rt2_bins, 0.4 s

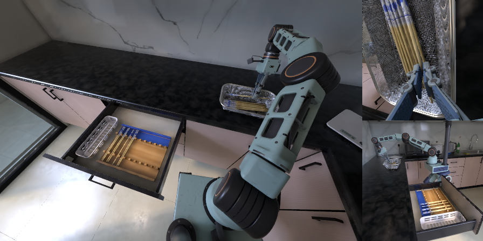R 554 -193 885, -41 2 -91, 91 -3 -41, 5. Base. Camera -8 145 1349, 58 8 -81, 14 -99 0

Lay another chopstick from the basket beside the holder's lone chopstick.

0 147 123 169 127 71 128 255 128 128 128
